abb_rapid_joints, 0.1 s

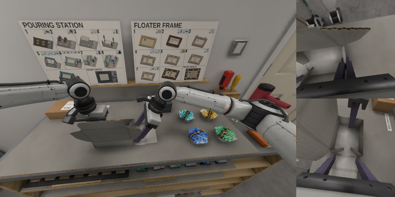R joints 74 36 -75 104 88 -71 -19, 463 -26 875, 6 47 -88, 99 -13 0, 81. L joints 105 32 -112 93 102 -75 -130, 492 156 866, 1 0 -100, 13 99 0, 6. Torso joints 304. Base. Head -12 35. Camera 156 -18 1290, 80 -16 -58, -20 -98 0
T_ROB_R: MoveAbsJ [74.1,36.3,-74.7,103.6,87.8,-71.2,-18.8], vmax, fine, tool0;
T_ROB_R: g_MoveTo 80.7;
T_ROB_L: MoveAbsJ [105.5,32.2,-112.4,93.1,102.5,-75.4,-130.5], vmax, fine, tool0;
T_ROB_L: g_MoveTo 6.3;
Set_torso [304.4];
Set_base [0.0,0.0,0.0];
Set_head [-11.5,35.5];

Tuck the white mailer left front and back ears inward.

T_ROB_R: MoveAbsJ [79.3,36.1,-77.9,103.2,88.6,-79.1,-17.1], vmax, fine, tool0;
T_ROB_R: g_MoveTo 120.7;
T_ROB_L: MoveAbsJ [105.2,32.0,-112.5,92.9,102.5,-75.4,-130.7], vmax, fine, tool0;
T_ROB_L: g_MoveTo 5.4;
Set_head [-11.4,35.5];
